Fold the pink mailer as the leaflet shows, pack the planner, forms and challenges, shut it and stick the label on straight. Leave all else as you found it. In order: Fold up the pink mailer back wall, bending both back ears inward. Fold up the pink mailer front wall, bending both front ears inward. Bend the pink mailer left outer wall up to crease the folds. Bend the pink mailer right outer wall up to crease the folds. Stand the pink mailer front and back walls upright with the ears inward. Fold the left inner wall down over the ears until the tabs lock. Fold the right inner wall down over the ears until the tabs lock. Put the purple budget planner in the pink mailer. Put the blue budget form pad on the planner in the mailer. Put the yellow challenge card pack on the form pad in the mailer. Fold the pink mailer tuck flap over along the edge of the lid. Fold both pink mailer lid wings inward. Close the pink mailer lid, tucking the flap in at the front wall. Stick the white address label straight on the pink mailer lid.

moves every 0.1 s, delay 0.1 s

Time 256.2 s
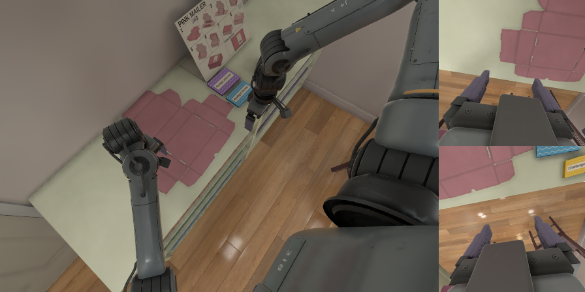C567 R535662345500600500561500579094e589541343 L447659300500600500561500579094e466631217 E448568

hold
R500497500 L500497500
R500491500e500491500 L500491500e500491500
R500483500e499483500 L500483500e500482500
R500477501e500478500 L500477501e500478500
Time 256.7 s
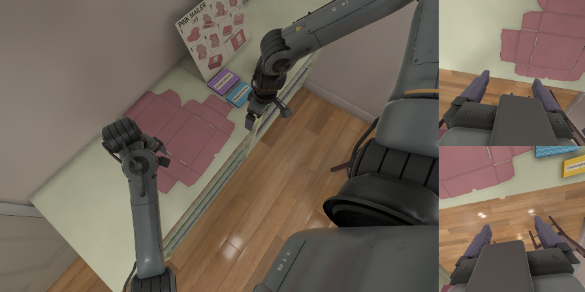C567 R535662345500600500561500579094e590541343 L447658300500600500561500579094e466631217 E448568

R500474500e502477498 L500475500e499478501
R500477499e501478499 L500477500e499479501
R500480500e500480500 L500480500e500480500
R500481500e500481500 L500481500e500480500
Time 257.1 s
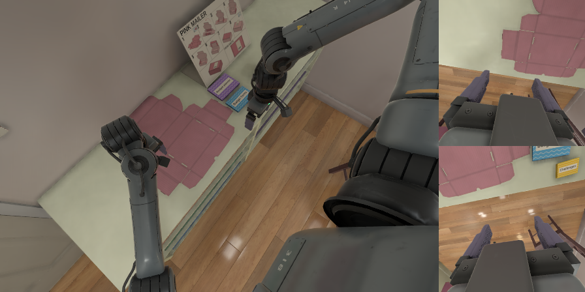C567 R535660345500600500561500579094e590540343 L447657300500600500561500579094e466631218 E448568

R500484500e498482501 L500484500e501481499
R500492500e497488502 L500492500e502487498
hold
hold
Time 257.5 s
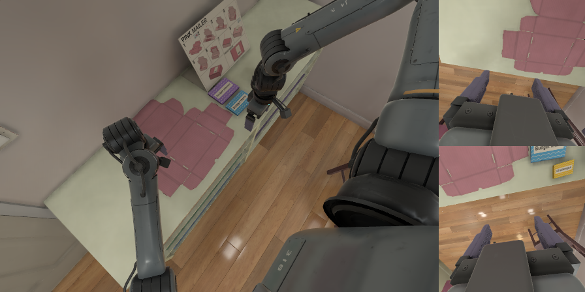C567 R535662345500600500561500579094e589541343 L447659300500600500561500579094e467632217 E448568

L500499500
hold
hold
L499500500
L496500500500500502500
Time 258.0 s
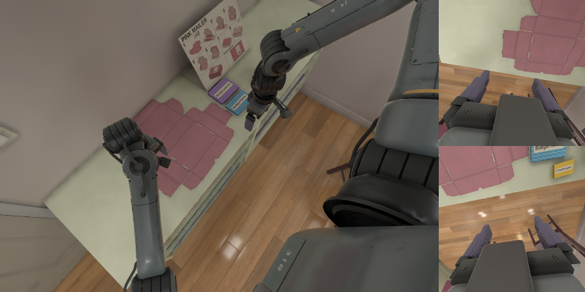C567 R535662345500600500561500579094e589541343 L447659300500600500561500579094e466631217 E448568

L491500500501501505500
L485500500502502509500e494503492
L480501500503502512500e492504490
L477501501504503513500e488504488
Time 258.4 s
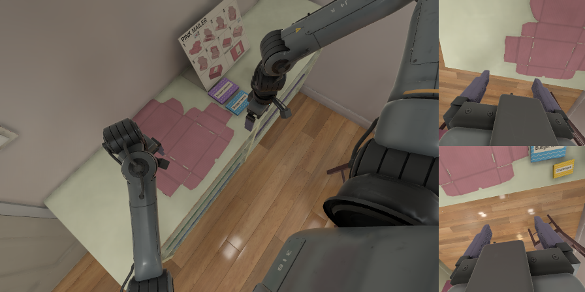C567 R535662345500600500561500579094e589541343 L442659300490599502562505578094e464633214 E448568

L475500503505504515500e485504486
L476498504507506516500e484504483
L478498504508508516500e482504480
L482499504509510516500e480503478
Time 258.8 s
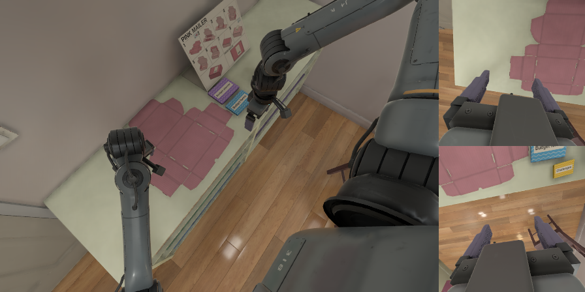C567 R535662345500600500561500579094e589541343 L431659301468594513566513574094e456634207 E448568

L487501504510511515500e478501475
L493507505511510512500e475498474
L498514504512508507500e473495475
L503522500512507501500e472493476
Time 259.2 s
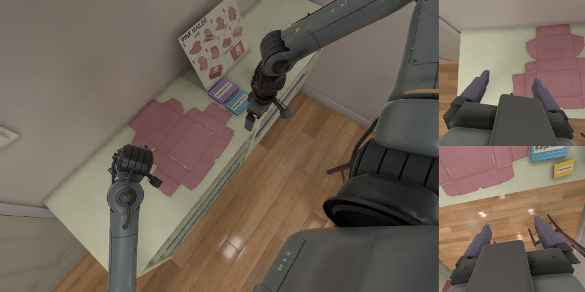C567 R535662345500600500561500579094e589541343 L427660303453583530573517566094e448634199 E448568

L507529492510506496500e473491476
L510535482506504491500e474489475
L512540472503503488500e476487475
L511543463499501485500e477487475
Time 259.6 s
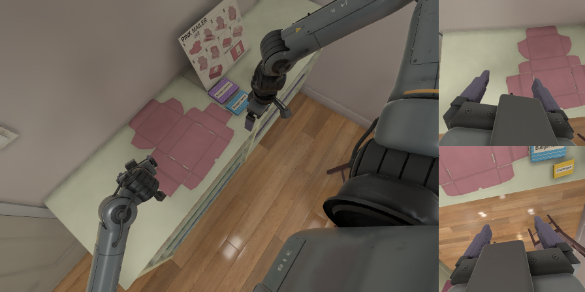C567 R535662345500600500561500579094e589541343 L430674298462580546579503561094e433628185 E448568

L510544452494499483500e480487476
L509541445491497483500e482486477
L507537440489494483500e483485478
L505533437487492484500e485486480
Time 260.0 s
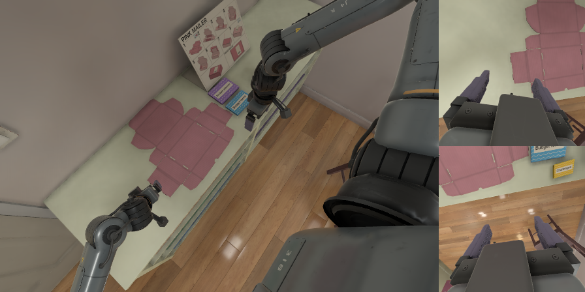C567 R535662345500600500561500579094e589541343 L435693276481591538576489564094e425622174 E448568

L503527438486491486500e488487482
L503521442486491488500e490488485
L502515448487491490500e492489487
L502510457489492493500e494491490
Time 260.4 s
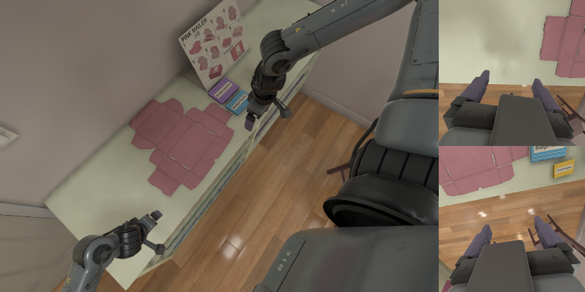C567 R535662345500600500561500579094e589541343 L437704249497599517564489576094e420616166 E448568

L501506467491494495500e495493493
L500504479494496496500e497496496
L500502489497498498500
hold
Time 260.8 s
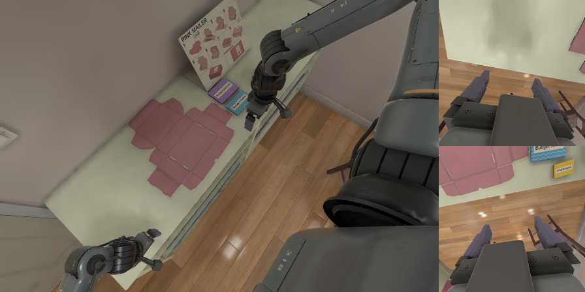C567 R535662345500600500561500579094e589541343 L437707236503600506557494582094e419614164 E448568

L501500500
hold
hold
hold
R501500502500501500500
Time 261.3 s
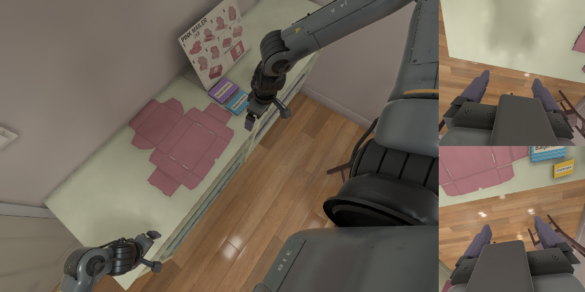C567 R535662345500600500561500579094e589541343 L437707236504600505557494582094e419614164 E448568

R504501504501503500500
R507503506501505501500
R509505508501507501500
R512508509501509501500e519514496
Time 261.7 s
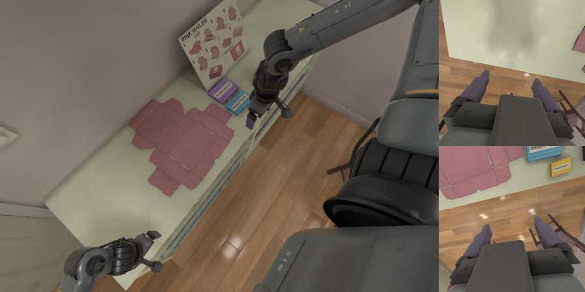C567 R538664347499600501567500575094e593543343 L437707236504600505557494582094e419614164 E448568

R514510509501510501500e523519495
R515514506500511502500e523522494
R514518504500513502500e524526493
R512522500499513501500e522532493
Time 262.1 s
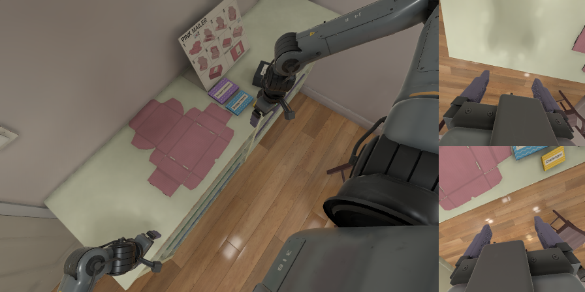C567 R544670350497600502579501562094e604553340 L437707236504600505557494582094e419614164 E448568

R509526494497512501500e519537492
R503530488496511502500e515542494
R496534482496510502500e509544493
R489536476495508501500e502548494
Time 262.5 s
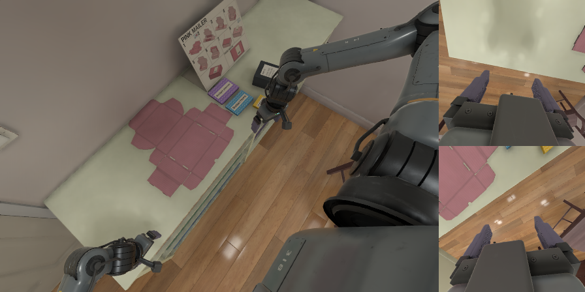C567 R546683345494600497588506547094e610571337 L437707236504600505557494582094e419614164 E448568

R480535471494506501500e494550495
R472534467494503501500e486548497
R466532464495500501500e479548497
R460528462495497501500e471545498
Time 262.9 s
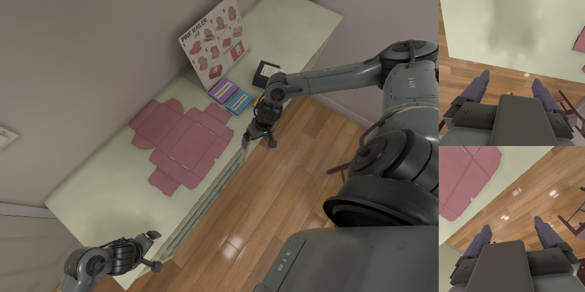C567 R534698331492599488590512542094e604593335 L437707236504600505557494582094e419614164 E448568

R456523461496495501500e464540500
R454518462498493501500e459535500
R454514464499491500500e455530500
R456509467500490500500e453523501
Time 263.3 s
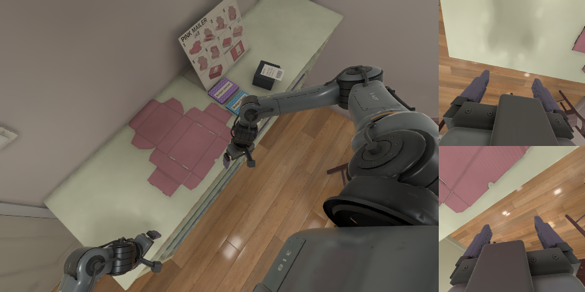C567 R517706316493598484586514549094e592606335 L437707236504600505557494582094e419615164 E448568

R458505472502490500500e453517501
R462503476503489500500e455511500
R465500480504489501500e457507499
R470499484505490501500e462503499
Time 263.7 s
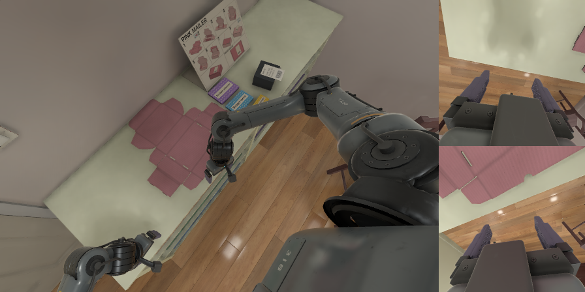C567 R499709304495599486577513563094e571614335 L437707236503600505557494582094e419615164 E448568

R475498488505491500500e465501499
R479497491505492500500e470499499
R483497494504494500500e477498499
R488498496503496500500e484498499
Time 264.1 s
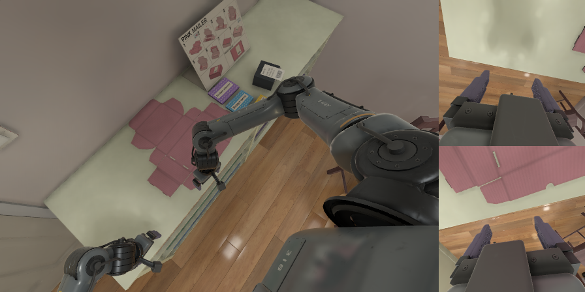C567 R487707299496600494567507574094e553615334 L437707236503600505557494582094e419614164 E448568

R493499498502497500500e490499499
R497499499
hold
hold
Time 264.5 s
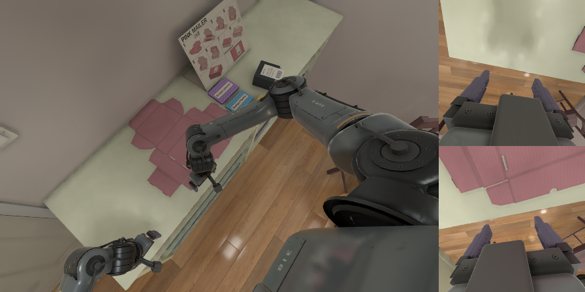C567 R485707298496600495565506576094e550614334 L437707236504600505557494582094e419614164 E448568

hold
B504496501
B512489502
B520482502
B526476503
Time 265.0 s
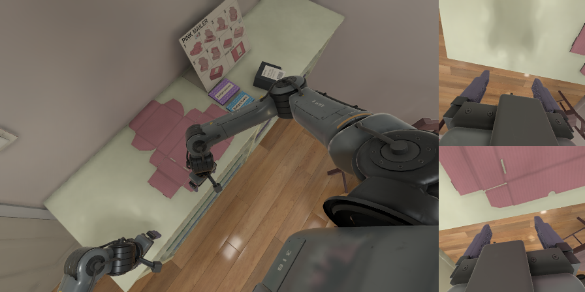C567 R485707298496600495565506576094e550614334 L437707235504600505557494582094e419614164 E448568

B532471504
B538466505
B543462506
B546459506
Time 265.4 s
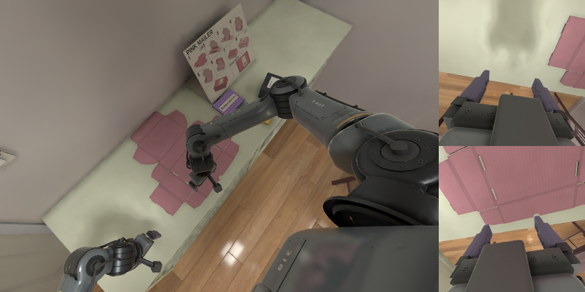C567 R485707298496600495565506576094e550614334 L437707236504600505557494582094e419614164 E448568

B548456506
B549455506
B549456506
B547458506
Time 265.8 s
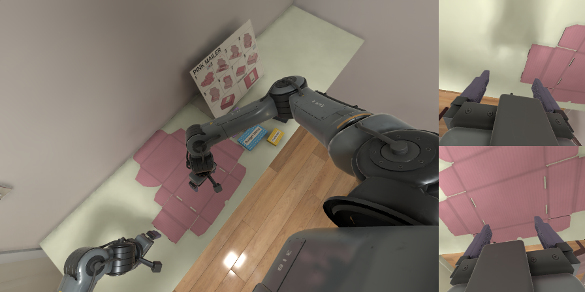C567 R485707298496600495565506576094e550614334 L437707236504600505557494582094e419614164 E448568

B545460506
B541463506
B536468505
B530473504
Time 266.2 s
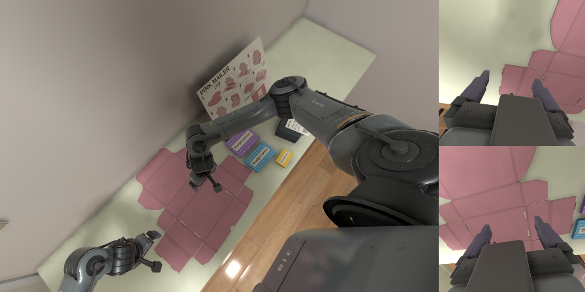C567 R485707298496600495565506576094e550615334 L437707236504600505557494582094e419614164 E448568

B524478503
B517484502
B510491501
hold
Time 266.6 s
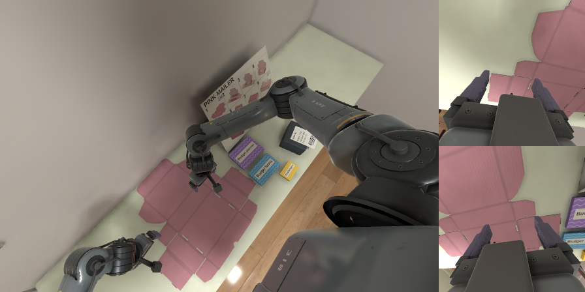C567 R485707298496600495565506576094e550615334 L437707236504600505557494582094e419615164 E448568

hold
hold
hold
hold
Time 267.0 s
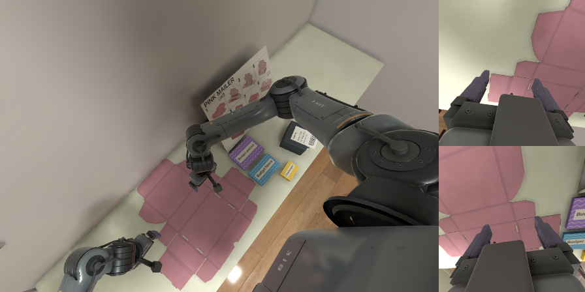C567 R485707298496600495565506576094e550614334 L437707236504600505557494582094e419614164 E448568

hold
E505500
E526500
E558500
E590500
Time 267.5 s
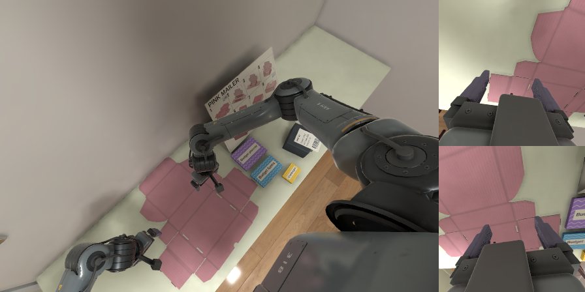C567 R491707299496600496572506569094e559614329 L437707242504600505565494576094e412614172 E453568

E610500
E614500
E600500
E570500
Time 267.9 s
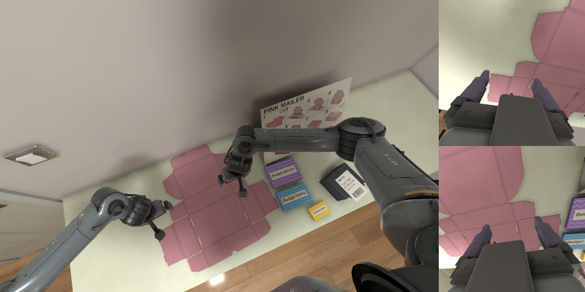C567 R522707297494600498596506528094e595614292 L447707271506600502592494538094e393614220 E481568

hold
hold
hold
hold
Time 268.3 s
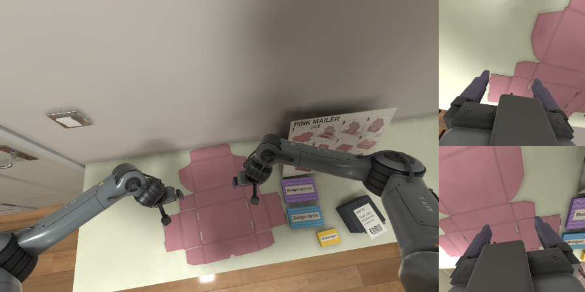C567 R529707294494600499599506516094e602614280 L452707277506600502596494526094e392614234 E488568

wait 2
R502503500500500500466 L502503500500500500466
R511520502 L511520502
R522537504 L522537504
R526542505 L525542505
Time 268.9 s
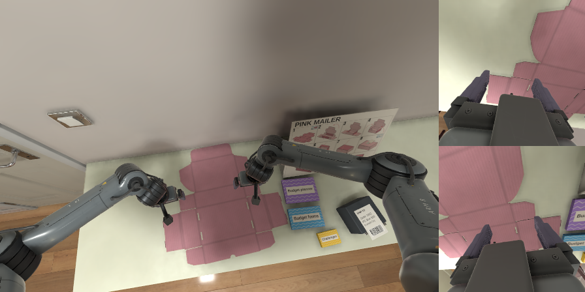C567 R531711294494600499599506516087e603615278 L454711278506600502596494526087e394617235 E488568

R522539505 L521539505
R511530503 L511529503
R503521500 L505520501
R499510500 L500510501
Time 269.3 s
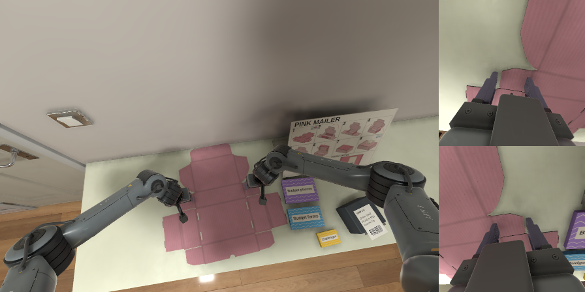C567 R540728296494600498599506516060e603620274 L463728280506600501596494526060e407625237 E488568

hold
hold
R496501499 L504501501
R493500499 L507501501e504499505
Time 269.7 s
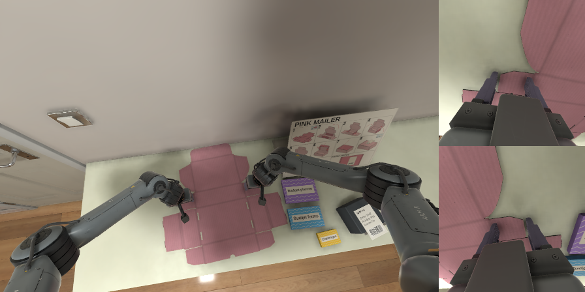C567 R540730296495600499599505515060e603620273 L464730280506600501596494526060e407625238 E488568

R492500498 L508500501
hold
R498498499 L505498501
R497496500499500501500 L505496501499500498500
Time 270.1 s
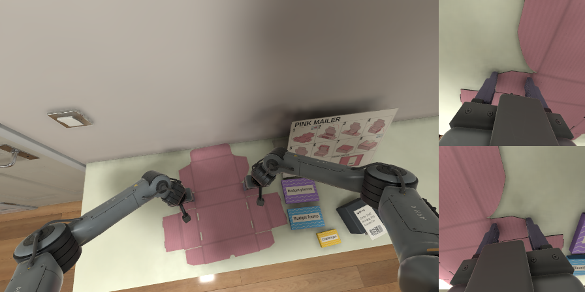C567 R539730296495600499599505516061e602621274 L464730280505600501597495526060e408625239 E488568

R496495500492500500500e488497510 L504495501492500497500
R495494501484500498500 L504493502485500495500
R494490502482500497500 L505490504483499495500
R492487499483500498500 L507487502484499496500
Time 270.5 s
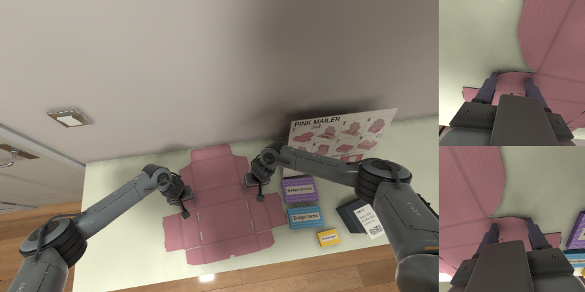C567 R539728296498599484599504515061e593620279 L465728280508599486596496526060e414624245 E488568

R490485496485501498500 L511484501485500496500
R486482496486501498500e469493515 L515482502486500495500e526489524
R481481496487500499500e468489516 L519481504488499495500e526486524
R477484495489500500500e469490514 L523484505491499496500e528487521
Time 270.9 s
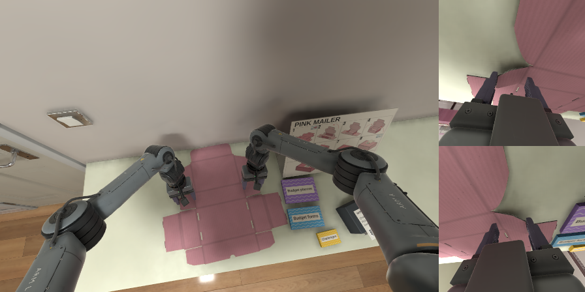C567 R536721295504593463599502514061e581617286 L468721281512593464596498527061e425619255 E488568

R476491494491498502500e469493510 L524490504493502495500e531489518
R477497493491496504500e467496506 L524497503493504492500e537491515
R482499494491496504500e465496503 L519500501493504492500e545492512
R484497498492496504500e466495501 L516497503494504493500e553491508
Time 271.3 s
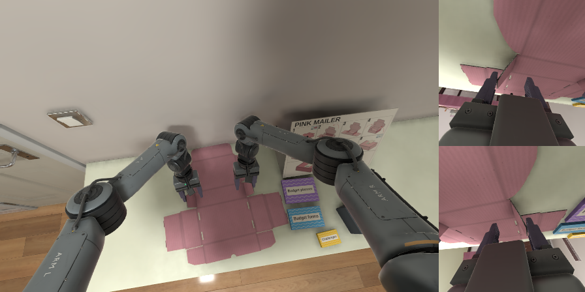C567 R527717293504586450598506518060e565614289 L476717282517586452597494523060e443614263 E488568

R490497500 L510497504497503495500e538493504
R497499500499499501500 L504498504e513497501
Le501499500
R500500500 Le499500499
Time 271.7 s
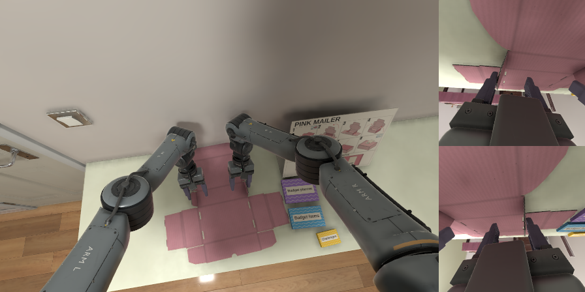C567 R524716292503583445597510521060e560613289 L480716283520583448597489520060e452613264 E488568

Le499500499
Le500500499
hold
hold
R504500501500501500460 L503501500500500500460
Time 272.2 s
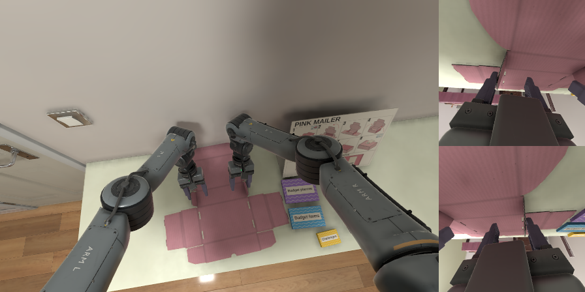C567 R524716292503584445597510521060e560613289 L480716283520583449597489520060e452613264 E488568

R508500503500501500460 L505501502500500500460e522499498
R511500503500500501460 L501501502500501499460e511499499
R511501503 L494500501501501499500e487501501
R509501502499500502460 L488501499501500499460e475502501
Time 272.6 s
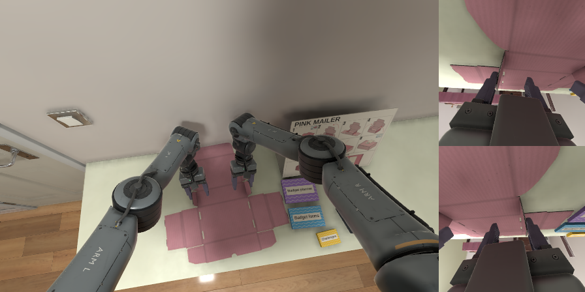C567 R528716293502584445597511520046e563613289 L480716284520583448597489519050e454613264 E488568

R509501502499500502461 L489501498500499498460e475501500
R511501502 L490501498500500498471
R510501502500500501500 L490501499
L495500499
